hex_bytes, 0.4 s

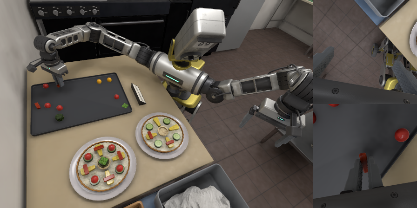R -393 625 638, 0 100 0, -90 0 43, 12. L 412 441 307, 0 100 0, -84 0 54, 110. Base. Camera 675, 10 74 66, 99 -14 0

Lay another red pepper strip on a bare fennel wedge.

78038B7387F480C66CE65800800800800800800000800800800
